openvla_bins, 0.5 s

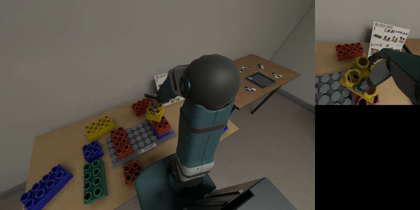R -17 18 781, -33 70 63, 25 -58 77, 83, tips 15 -2 125, 21 96 126, 4 97 125. Base. Camera 856, 0 -66 -75

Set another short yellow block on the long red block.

45 165 104 129 89 79 181 128 128 128 128 128 128 128 128 128 128 128 128
